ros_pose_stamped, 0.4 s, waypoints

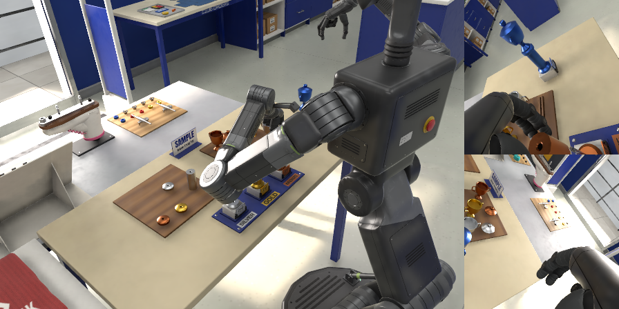R 520 -398 376, 1 0 -100, 71 71 0, 69, tips 15 5 124, 23 89 126, 7 88 126, -10 40 66, -21 39 60. L 348 72 178, 0 1 -100, -50 87 1, 25, tips 15 -27 124, 24 -67 125, 6 -66 125, -10 -42 56, -22 -41 51. Base. Camera -517 865 926, 67 -47 -58, -60 -80 -6
right_pose: {position: {x: 0.5197, y: -0.3982, z: 0.3756}, orientation: {x: 0.383, y: 0.924, z: 0.000, w: 0.003}}
right_gripper: {position: 0.0690}
right_thumb: {thumb_x: 0.0148, thumb_y: 0.0046, thumb_z: 0.1243}
right_index: {index_x: 0.0235, index_y: 0.0887, index_z: 0.1256}
right_middle: {middle_x: 0.0066, middle_y: 0.0885, middle_z: 0.1255}
right_ring: {ring_x: -0.0097, ring_y: 0.0405, ring_z: 0.0656}
right_little: {little_x: -0.0214, little_y: 0.0387, little_z: 0.0599}
left_pose: {position: {x: 0.3480, y: 0.0720, z: 0.1776}, orientation: {x: 0.259, y: -0.966, z: -0.005, w: 0.000}}
left_gripper: {position: 0.0248}
left_thumb: {thumb_x: 0.0147, thumb_y: -0.0270, thumb_z: 0.1242}
left_index: {index_x: 0.0236, index_y: -0.0673, index_z: 0.1255}
left_middle: {middle_x: 0.0058, middle_y: -0.0663, middle_z: 0.1251}
left_ring: {ring_x: -0.0104, ring_y: -0.0421, ring_z: 0.0561}
left_little: {little_x: -0.0218, little_y: -0.0415, little_z: 0.0514}
base: {forward: 0.0000, left: 0.0000, turn_left: 0.000}

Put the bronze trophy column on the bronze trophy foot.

right_pose: {position: {x: 0.5189, y: -0.3972, z: 0.3763}, orientation: {x: 0.383, y: 0.924, z: 0.000, w: 0.003}}
right_gripper: {position: 0.0692}
right_thumb: {thumb_x: 0.0148, thumb_y: 0.0032, thumb_z: 0.1237}
right_index: {index_x: 0.0235, index_y: 0.0886, index_z: 0.1256}
right_middle: {middle_x: 0.0066, middle_y: 0.0883, middle_z: 0.1255}
right_ring: {ring_x: -0.0097, ring_y: 0.0405, ring_z: 0.0655}
right_little: {little_x: -0.0212, little_y: 0.0387, little_z: 0.0599}
left_pose: {position: {x: 0.3368, y: 0.0604, z: 0.1736}, orientation: {x: 0.257, y: -0.966, z: -0.001, w: 0.001}}
left_gripper: {position: 0.0099}
left_thumb: {thumb_x: 0.0167, thumb_y: -0.0390, thumb_z: 0.1212}
left_index: {index_x: 0.0226, index_y: -0.0593, index_z: 0.1235}
left_middle: {middle_x: 0.0058, middle_y: -0.0623, middle_z: 0.1230}
left_ring: {ring_x: -0.0106, ring_y: -0.0423, ring_z: 0.0558}
left_little: {little_x: -0.0218, little_y: -0.0415, little_z: 0.0504}
base: {forward: 0.0000, left: 0.0001, turn_left: 0.000}
